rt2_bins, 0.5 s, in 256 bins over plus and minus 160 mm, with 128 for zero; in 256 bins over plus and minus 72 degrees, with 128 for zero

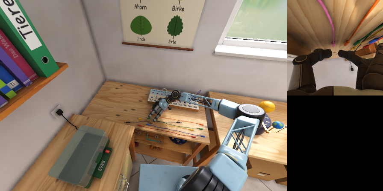R 710 158 36, -3 72 -70, -98 11 16, 16, tips 0 -21 158, 30 125 157, 0 19 160, -30 122 160. Base. Camera 21 207 933, 70 4 -72, 5 -100 0

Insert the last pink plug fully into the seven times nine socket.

0 129 131 110 127 128 129 227 128 128 128 128 128 128 128 128 128 128 128 128 128 128 128
